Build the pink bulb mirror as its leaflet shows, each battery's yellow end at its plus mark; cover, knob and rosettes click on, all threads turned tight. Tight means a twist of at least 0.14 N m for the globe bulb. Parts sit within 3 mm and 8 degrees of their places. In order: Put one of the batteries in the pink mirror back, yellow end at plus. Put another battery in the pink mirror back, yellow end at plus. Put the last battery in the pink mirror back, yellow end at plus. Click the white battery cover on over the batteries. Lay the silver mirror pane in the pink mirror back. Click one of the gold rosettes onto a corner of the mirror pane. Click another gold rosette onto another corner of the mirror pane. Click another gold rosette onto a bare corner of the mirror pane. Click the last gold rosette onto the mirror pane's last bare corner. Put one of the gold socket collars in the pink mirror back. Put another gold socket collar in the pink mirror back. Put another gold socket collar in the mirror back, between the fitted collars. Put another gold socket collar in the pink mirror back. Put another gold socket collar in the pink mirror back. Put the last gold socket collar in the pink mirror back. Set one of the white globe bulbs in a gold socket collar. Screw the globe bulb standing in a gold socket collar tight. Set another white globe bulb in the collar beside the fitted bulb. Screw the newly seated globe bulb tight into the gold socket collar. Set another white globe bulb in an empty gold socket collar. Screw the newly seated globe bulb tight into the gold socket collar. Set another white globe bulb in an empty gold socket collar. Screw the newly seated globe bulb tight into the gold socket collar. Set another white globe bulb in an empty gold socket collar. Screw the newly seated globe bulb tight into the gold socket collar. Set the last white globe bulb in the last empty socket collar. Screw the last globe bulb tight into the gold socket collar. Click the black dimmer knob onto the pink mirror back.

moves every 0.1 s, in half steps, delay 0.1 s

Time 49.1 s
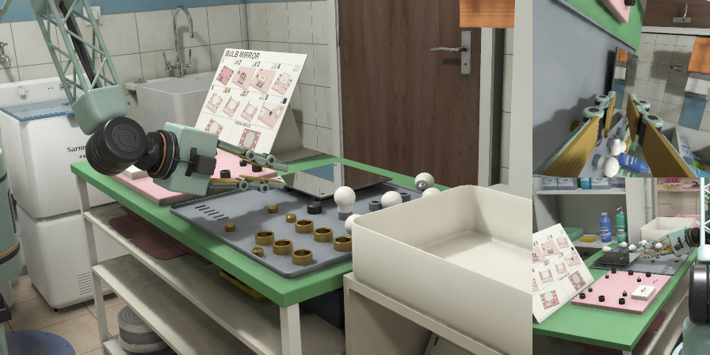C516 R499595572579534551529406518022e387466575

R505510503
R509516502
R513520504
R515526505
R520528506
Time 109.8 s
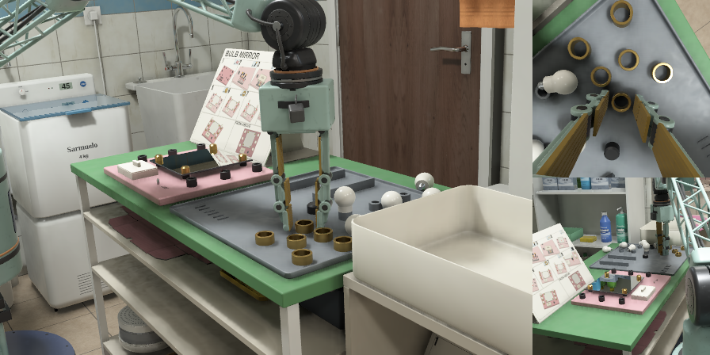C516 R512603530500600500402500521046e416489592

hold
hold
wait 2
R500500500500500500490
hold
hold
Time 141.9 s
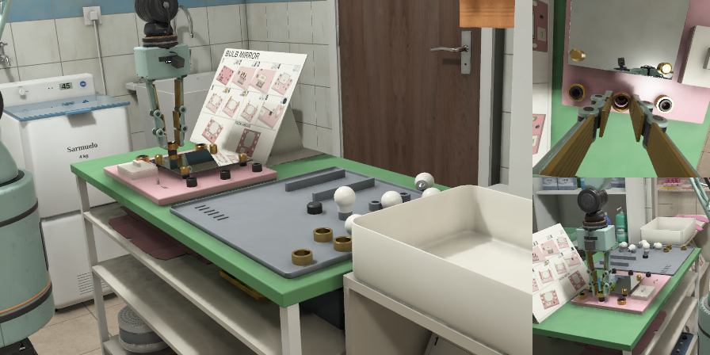C516 R432595673500600500416500446032e390404643

R500510500
R500510500
R500508500
R500510500
R500510500
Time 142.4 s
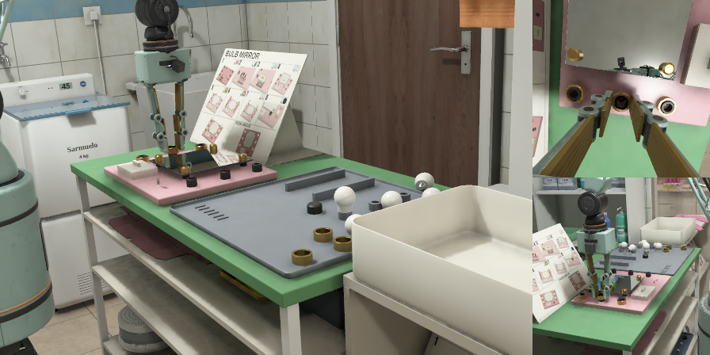C516 R433597673500600500416500446032e392406644

R500510498
R500510498
R500508500
hold
hold
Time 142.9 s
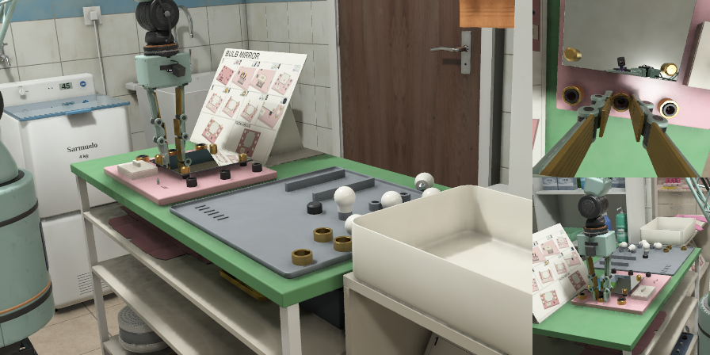C516 R433599673500600500416500446032e394407646

hold
R500500500500500500511
hold
hold
hold
hold
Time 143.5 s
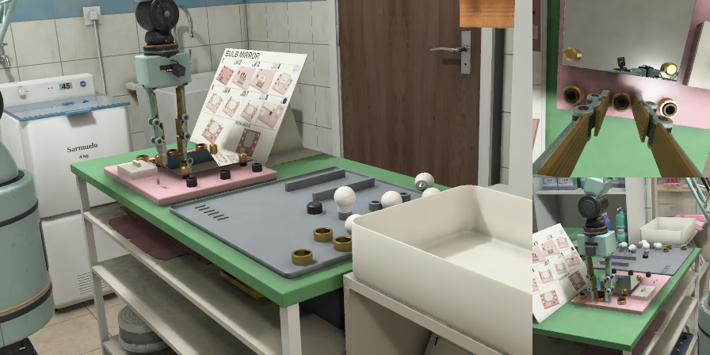C516 R433599673500600500416500446043e394407646

hold
R500480500
R501460496500502500503
R510446480500508500500
R525448461500516500500
R540466431500530502500
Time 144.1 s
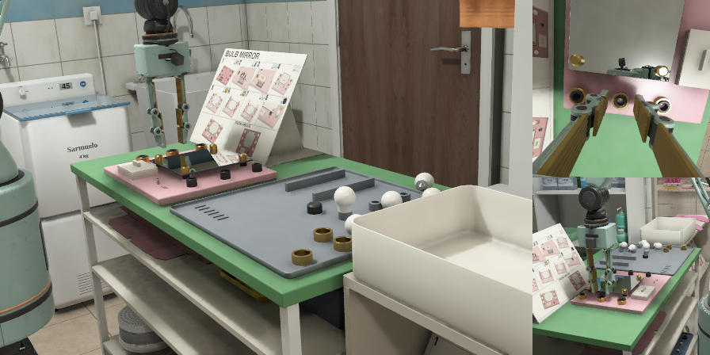C516 R434591670500600500414500450046e388403640

R552486410500540500500
R562502398498544500500
R559500397498546500500
R559500395496546499500
R557502395494546499500
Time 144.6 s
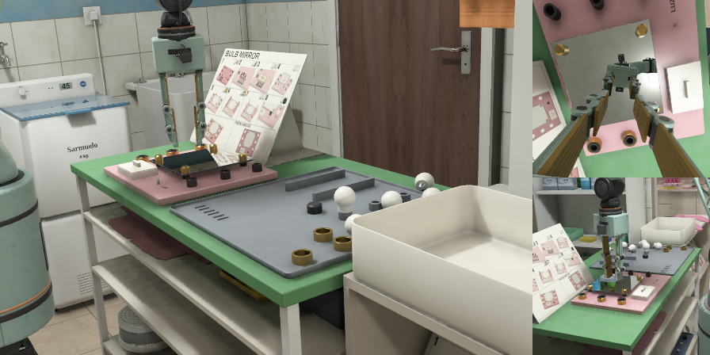C516 R448588647499600503401499484046e391401625

R559502395493546497500
R561502396493544497500
R557500395493544497500
R559502395494546499500
R559502395494546499500
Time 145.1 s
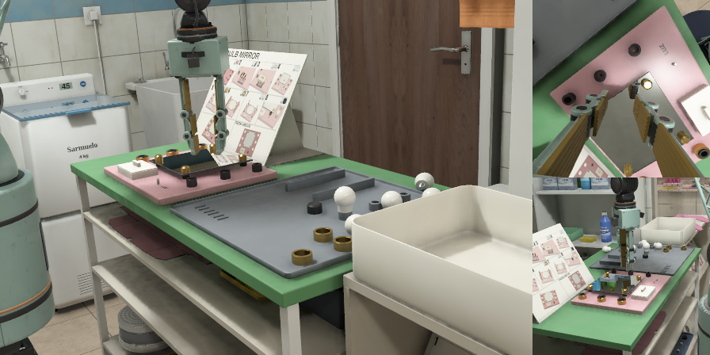C516 R464588617499600503404498529046e401404609

R561502396493546497500
R559502395493544497500
R557502395494544499500
R559502395494546499500
R559502397494546499500
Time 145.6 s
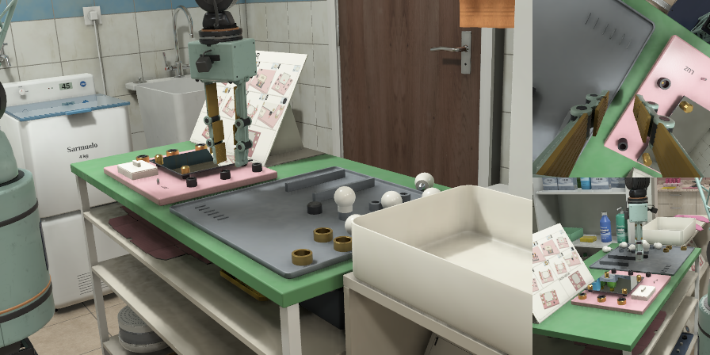C516 R478588593499600503421497561046e408407598

R561502394493546497500
R561504396494544499500
R559502397494544499500
R561502394495546497500
R559502395495546497500
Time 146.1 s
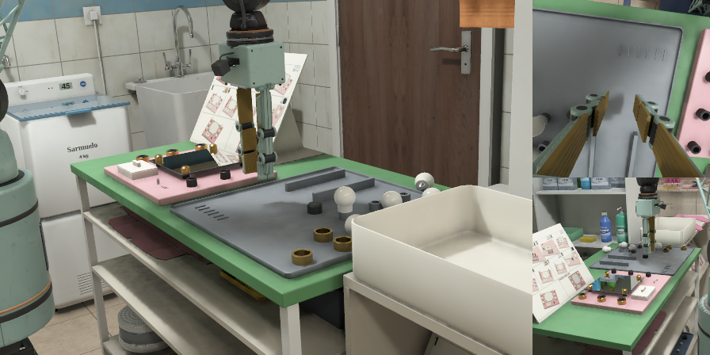C516 R494588563499600502456498590046e419415581

R559502395496546499500
R559502397496544499500
R559502395495544497500
R559502397495546497500
R560504399496546499500
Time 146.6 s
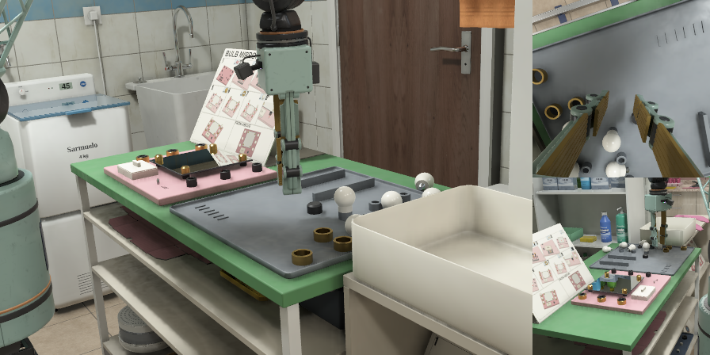C516 R508588538499600502491498600046e426422569

R557510403496542499500
R549518415495536497500
R530534445495522497500
R514544477495510497500
R503538495
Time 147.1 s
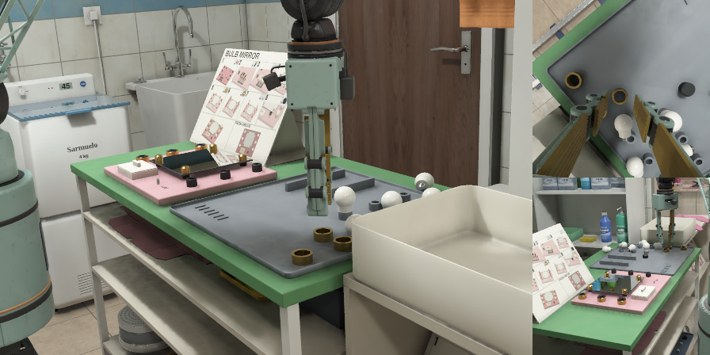C516 R519592519499600502521498598046e435433556

R500518500
hold
hold
hold
R500512502
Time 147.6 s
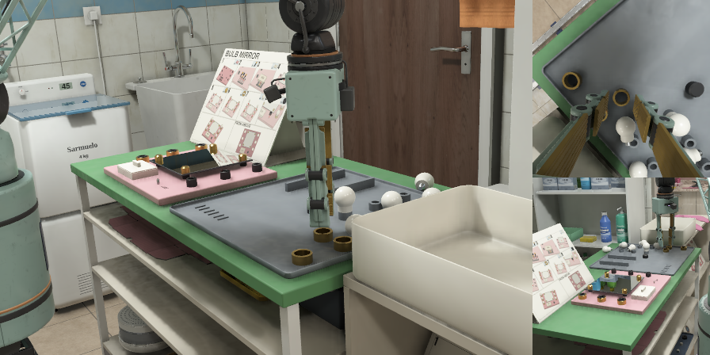C516 R519596518500600500522500598046e437435556

R500524502
R500534500
R498532500
R498524500
R500512500
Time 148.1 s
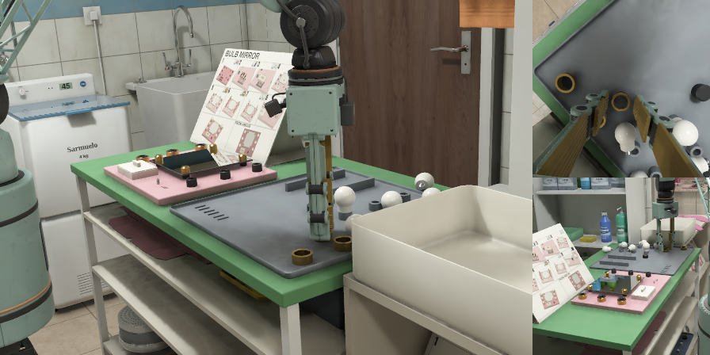C516 R519603519500600500522500598046e440438555

hold
hold
R500500500500500500478
hold
hold
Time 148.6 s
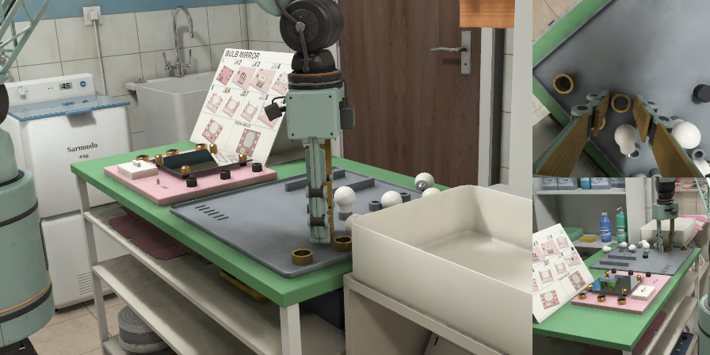C516 R519604519500600500522500598033e440439554

hold
hold
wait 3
R500482500
R500460500
R500434500
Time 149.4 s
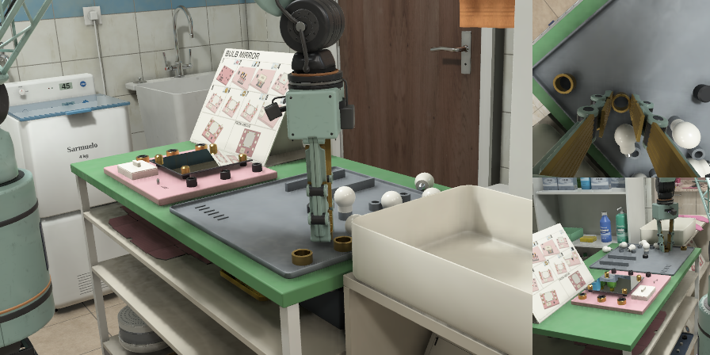C516 R519601519500600500522500598032e438437555

R499422504500498500500
R490424531500486502500
R481436559500474502500
R476466586500464502500
R471486601500456502500
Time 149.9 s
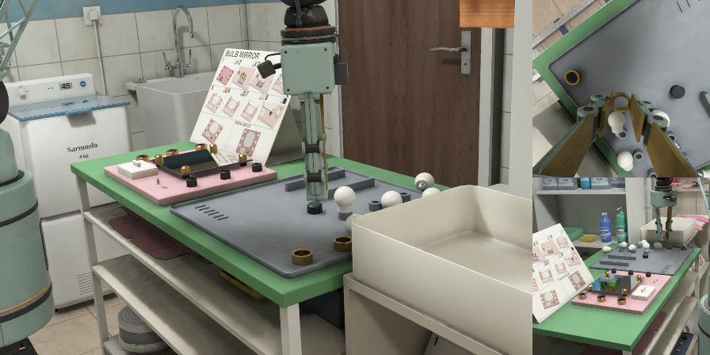C516 R517583527501600500509500600032e429425565

R470500608500454502500
R468500606503454504500
R468500606503454504500
R468502606505454503500
R468500608504454501500
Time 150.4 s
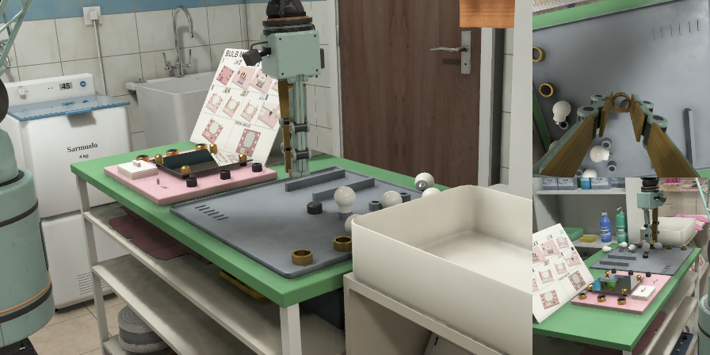C516 R509583552501600498471502596032e425419577

R470500606504454501500
R468498606502454502500
R468500606503454504500
R468500608505456503500
R470502608505456503500
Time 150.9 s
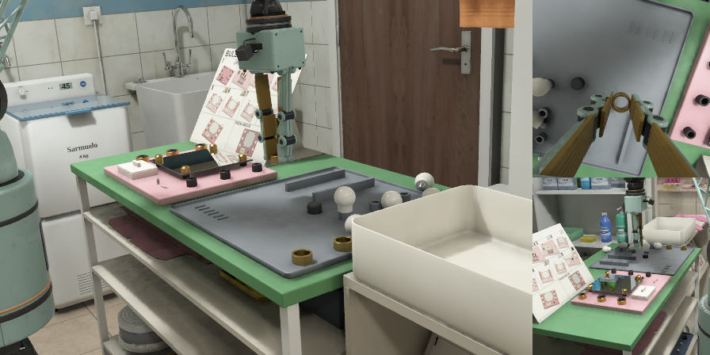C516 R501583580501600498434502575032e419413592

R468502606504454501500
R468500606504454501500
R468500608504454501500
R470504606505456503500
R473520591505462503500
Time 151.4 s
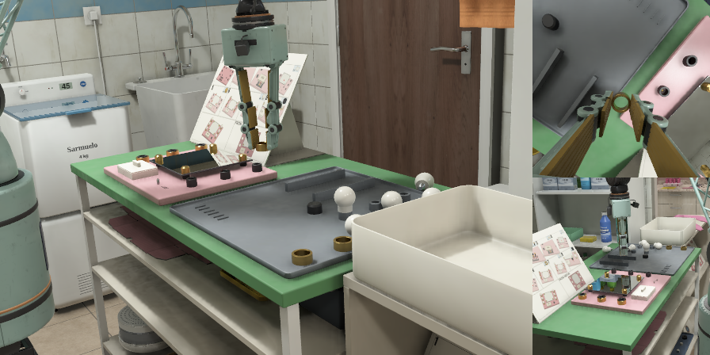C516 R492583611501600498408501538032e413410609

R481538569504470501500
R489552539504482501500
R496548513
R502534500
R500516500
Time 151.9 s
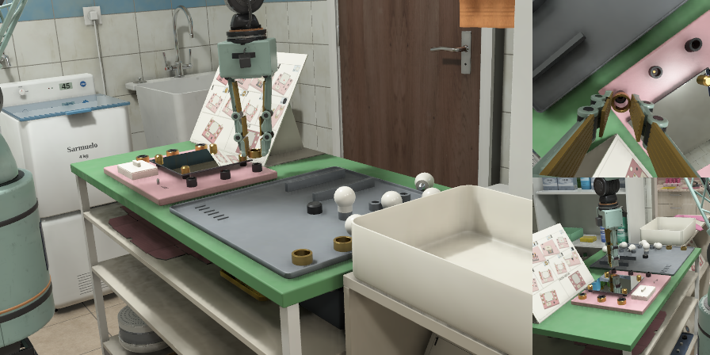C516 R489593623500600499402500521032e420414614

hold
hold
R500500500
hold
hold
R502502498
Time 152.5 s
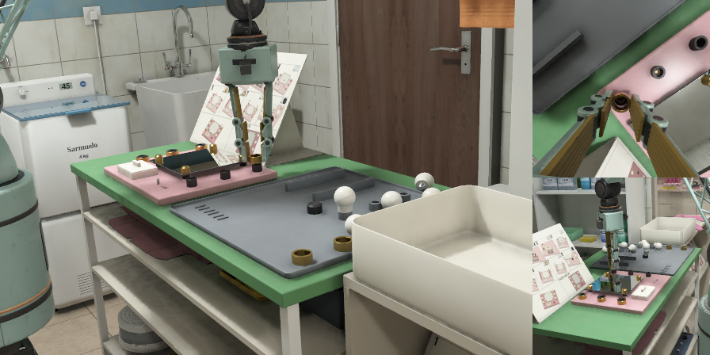C516 R489594623500600500402500521032e420414614

R502504498
R502508498
R500510500
R500512500
R500510500
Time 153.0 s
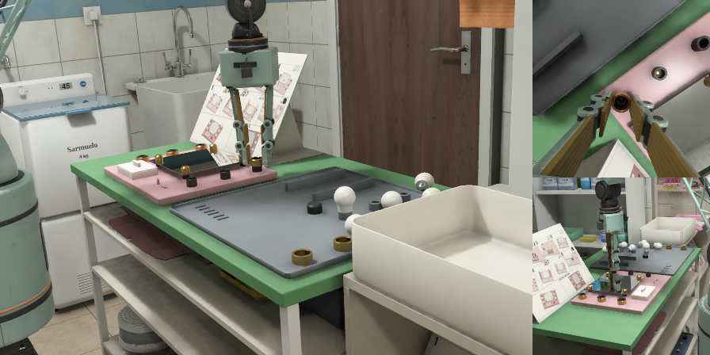C516 R489596623500600500402500521032e421415614

R500510500
R500512500
R500512500
R500512500
hold
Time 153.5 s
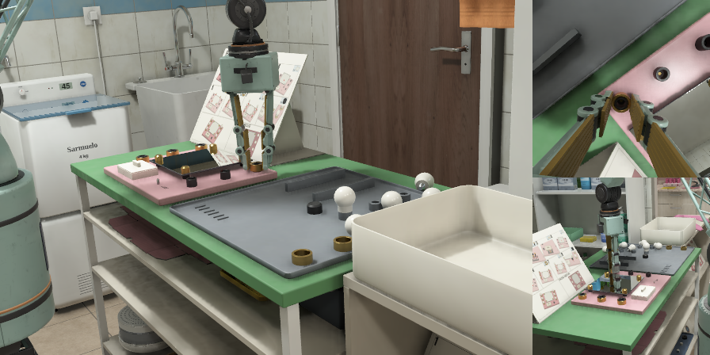C516 R489599623500600500402500521032e424417614

hold
hold
hold
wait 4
R500500500500500500511
hold
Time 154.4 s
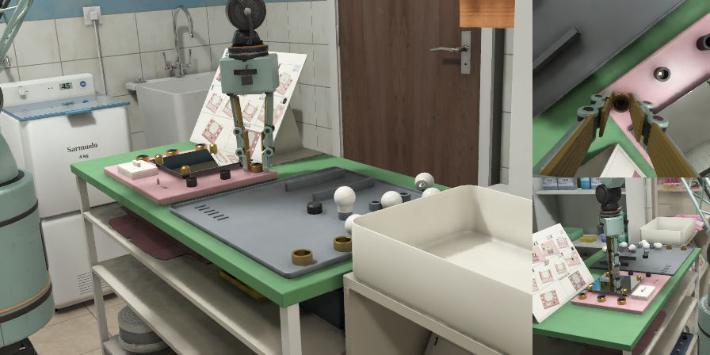C516 R489600623500600500402500521032e424417614

hold
hold
hold
hold
R500482500
R500460500
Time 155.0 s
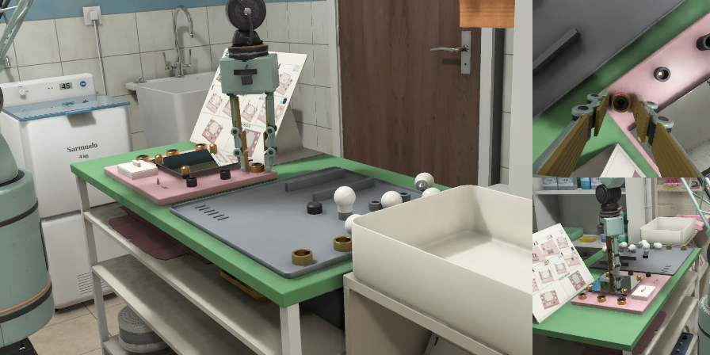C516 R489599623500600500402500521044e424417614

R501436496
R505430485500498500503
R515442452500494500503
R527466419500490502503
R535488399500488502503
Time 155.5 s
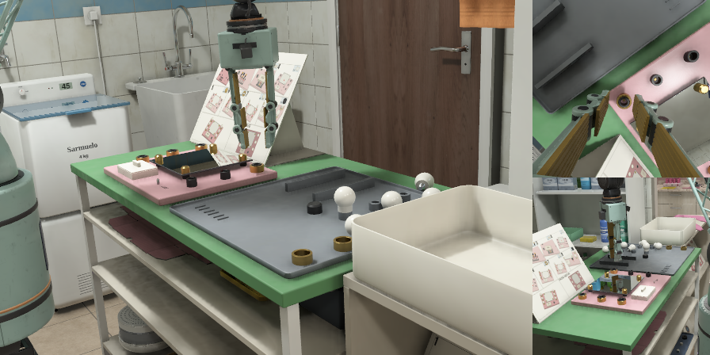C516 R492584614501600500401501517044e414410608

R535498395500486502503
R534500394498486500503
R536504393496488499500
R534502394496488499500
R534500394496486499500
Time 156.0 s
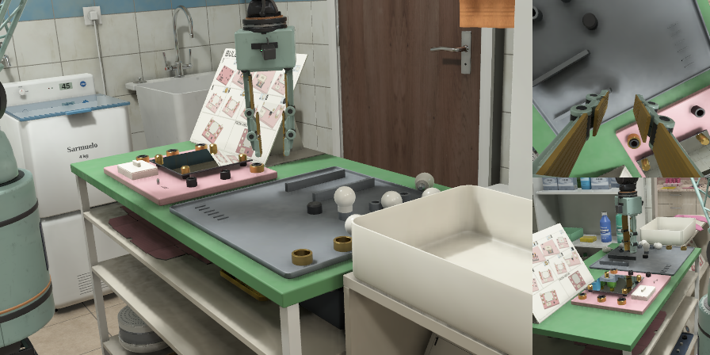C516 R500583589500600502400499506047e419413597

R536502393496486499500
R535502395496486499500
R536502393496486499500
R534502394496488499500
R534502394496488499500
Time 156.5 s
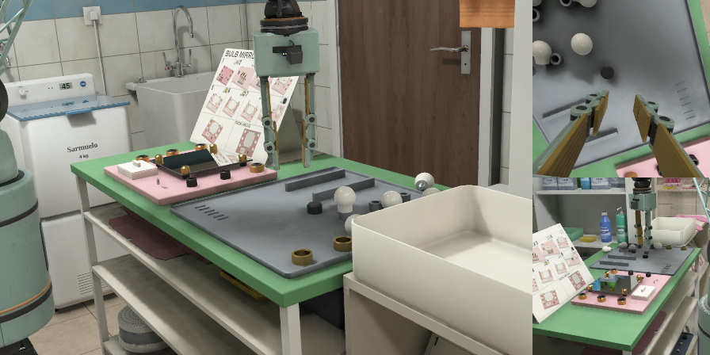C516 R509583562499600502400499493047e424418582

R534502394496486499500
R536502393496486499500
R535502395498486498500
R534504394497488496500
R534504394495488497500
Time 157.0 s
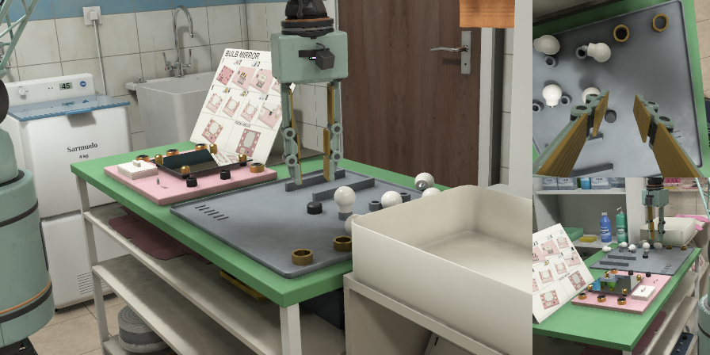C516 R519583531499600502402500480047e432428564

R534502394495486497500
R535506397496486499500
R528526415496490499500
R521550439496492499500
R510560468
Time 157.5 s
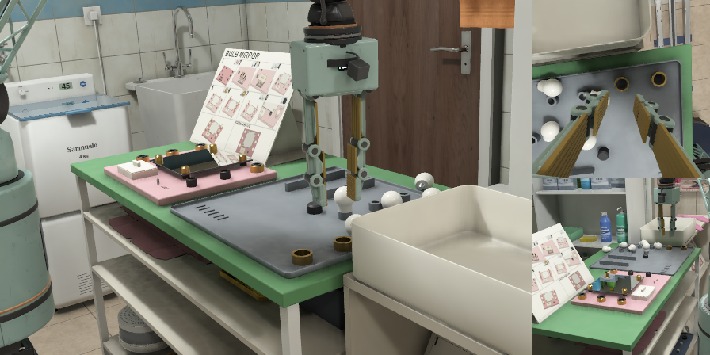C516 R526588508499600502405499470047e439439551

R504552489
R500534500
R500518502
hold
R500500500500500498500
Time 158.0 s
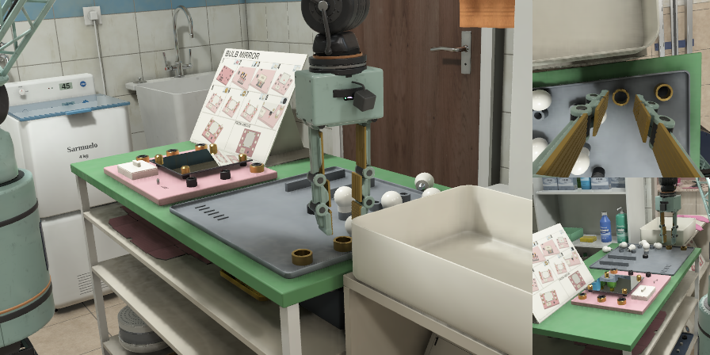C516 R527596507499600500405499470047e442442549

hold
hold
R500512502
R500522500
R500532500
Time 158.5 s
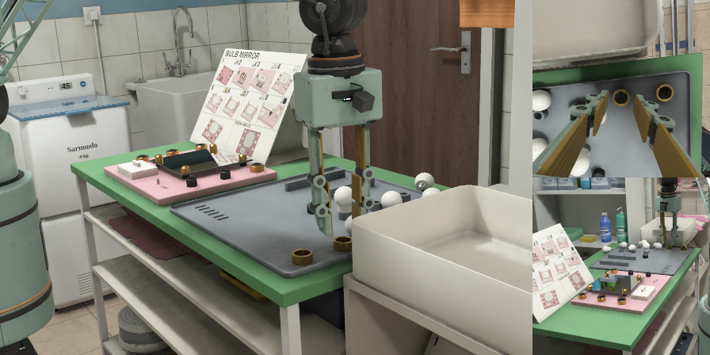C516 R527598507500600500405500470047e442443549

R500532500
R500524500
R500514500
hold
hold
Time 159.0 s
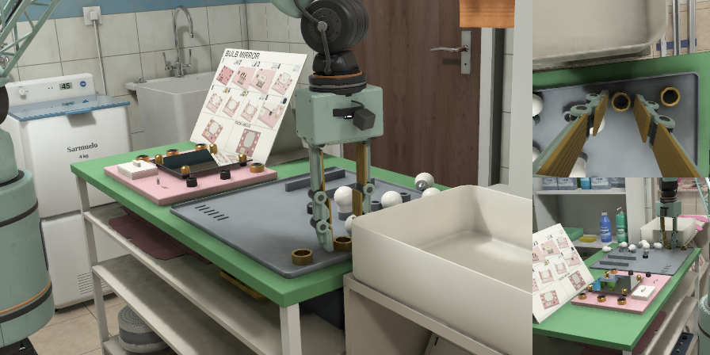C516 R527603507500600500405500470047e444445548

hold
R500500500500500500478
hold
hold
hold
hold
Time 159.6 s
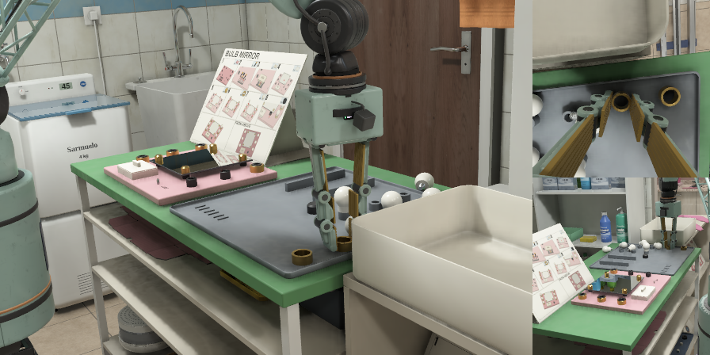C516 R527603507500600500405500470033e444445548

hold
hold
R500500500500500500490
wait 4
R500482500
R500460500
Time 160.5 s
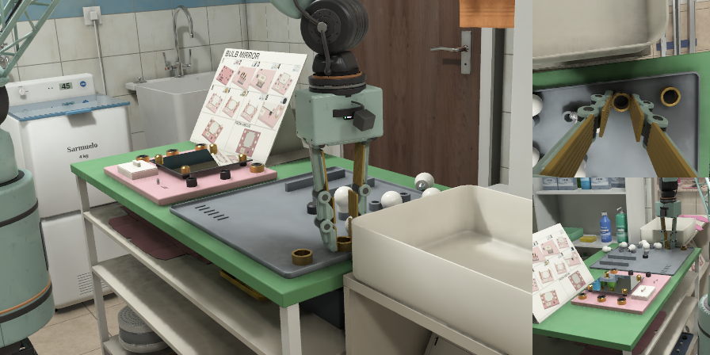C516 R527603507500600500405500470032e444445548

R500434500
R497424505
R485424527500496502500
R471434552500492502500
R460462577500490502500
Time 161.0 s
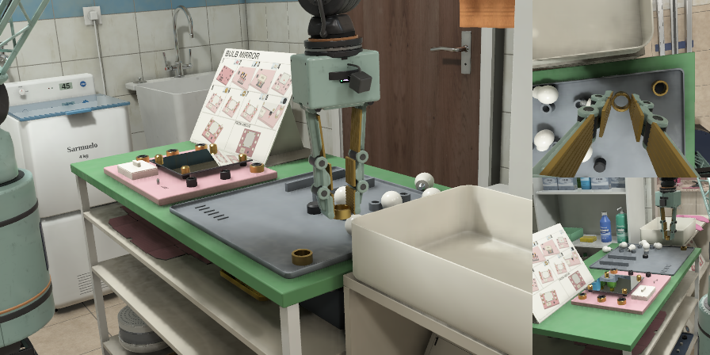C516 R525588509501600500405501469032e437437552

R450486591500488502500
R448502598500486502500
R448500598503486504500
R449498595503486504500
R449500595505486503500
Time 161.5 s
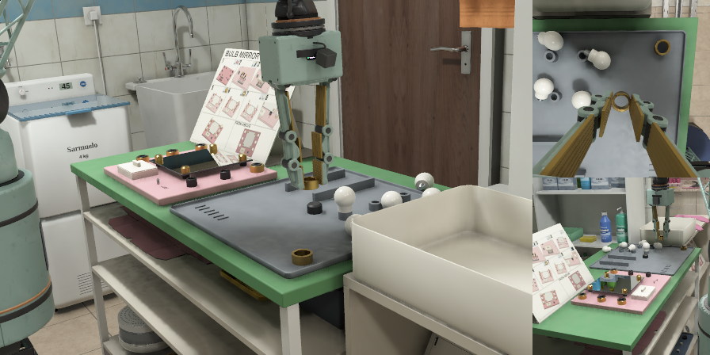C516 R513583532501600498409501458032e427423567

R446500598503486504500
R447500596503486504500
R448500598503486504500
R447500596505486503500
R448500598505486503500
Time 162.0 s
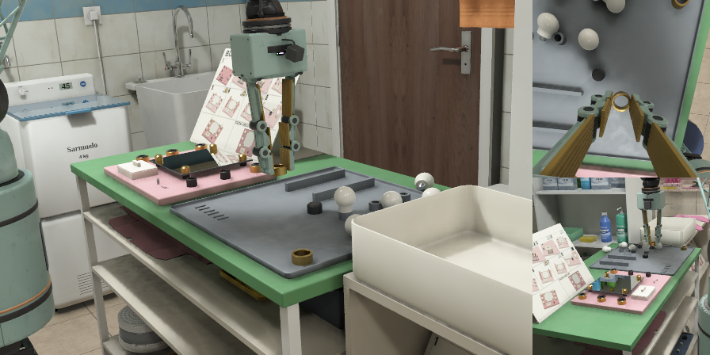C516 R500583558501600498415500447032e418415581

R448500598505486503500
R450500597504486501500
R448500598504486501500
R448500598505488503500
R448500598503488504500
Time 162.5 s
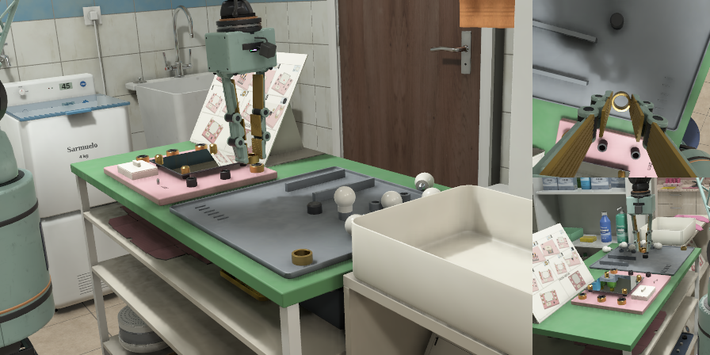C516 R486583583502600498423500436032e409408594

R448500598503486504500
R449504595505486503500
R458522579505488503500
R467538561505490503500
R483550536
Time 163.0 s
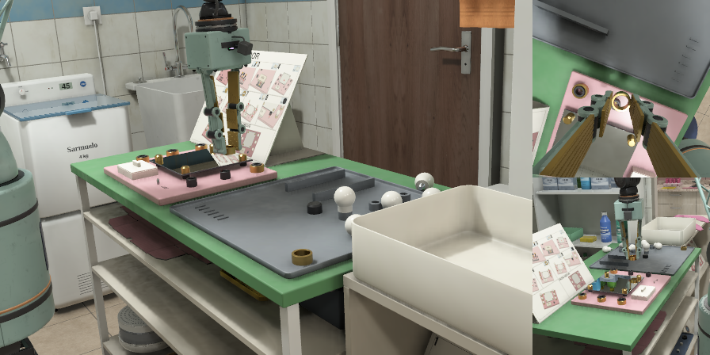C516 R472585609501600498431499427032e404405608

R494548513
R502534500
R502516498
R500504498502500498500
R500502500
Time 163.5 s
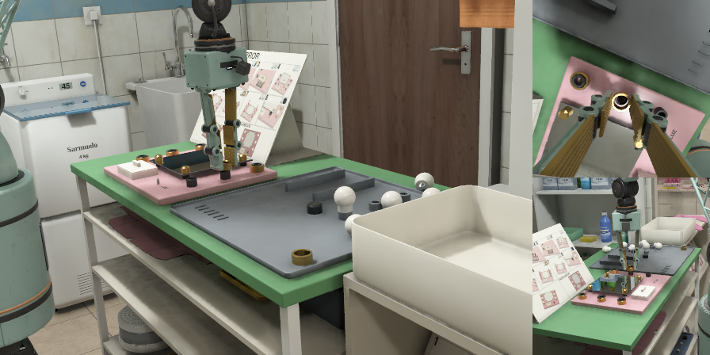C516 R471594612499600500433499426032e411408608

hold
hold
hold
R500502500498500498500
R498504502495500495500
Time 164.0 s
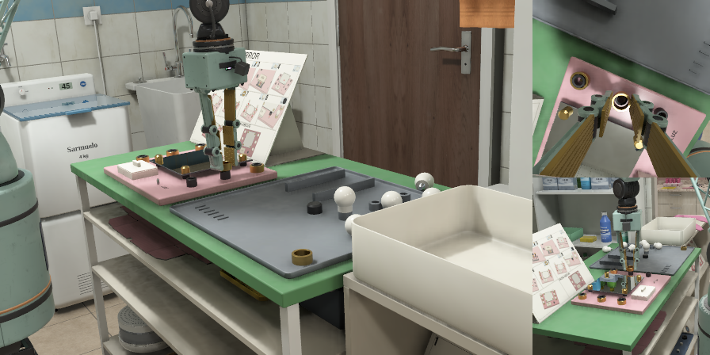C516 R471594612500600500433500426032e410408608

R498506502
R500508500
R500510500
R500500500
hold
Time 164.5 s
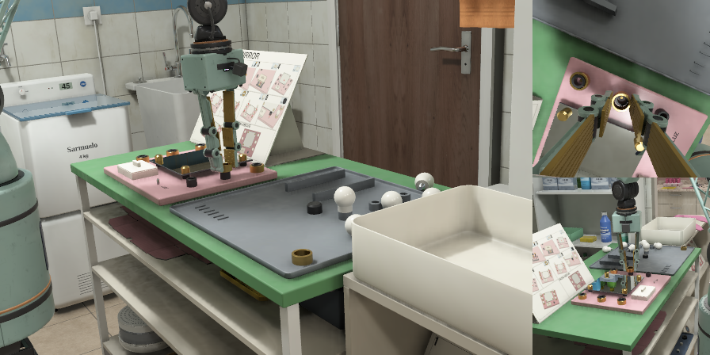C516 R471595612502600497433500426032e410408609

hold
hold
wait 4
R498502498
R498504498
R500504500
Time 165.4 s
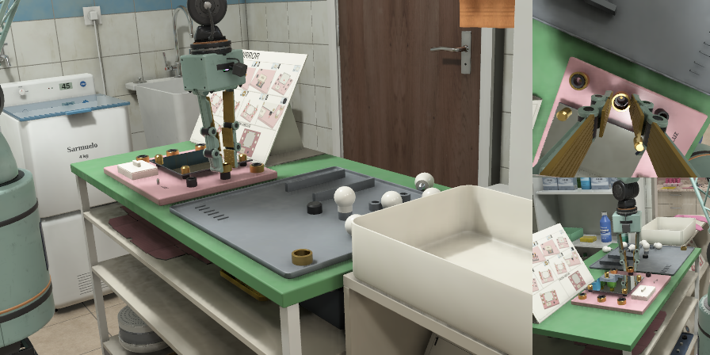C516 R471596612502600498433500426032e410408609

R502506502
R500510500
R500512500
R500512500
R500512500
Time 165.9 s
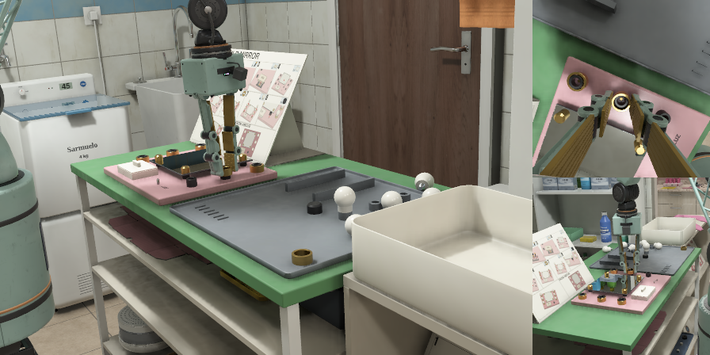C516 R471598612502600498432500426032e413410609

R500512500
hold
hold
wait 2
R500502500498500500511
R500500500
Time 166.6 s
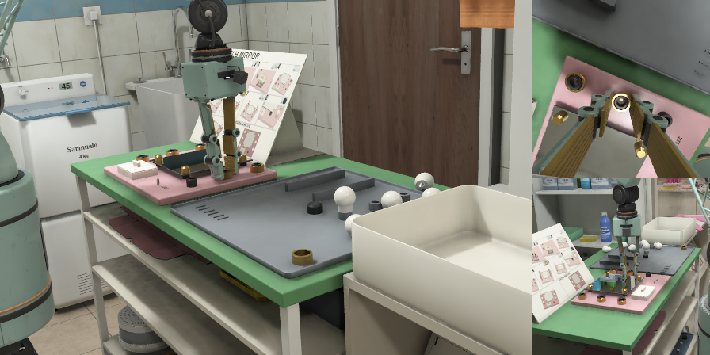C516 R471599612502600498433500426032e414410609

R500500502500500500500
hold
R500500500
hold
hold
hold
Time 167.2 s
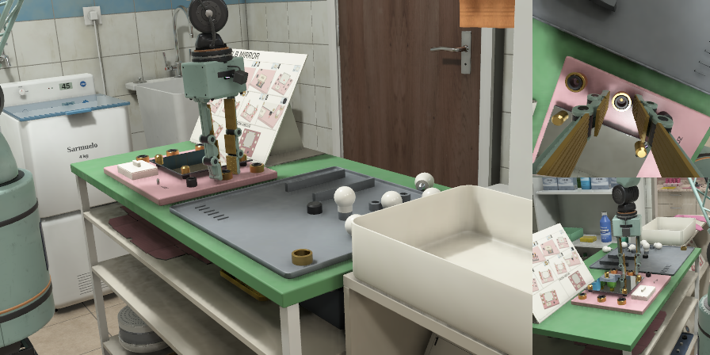C516 R471599612502600498432500426043e414410610

R500482500
R501464496500500500503
R507454474500504500500
R517464450500506500500
R528480421500510502500
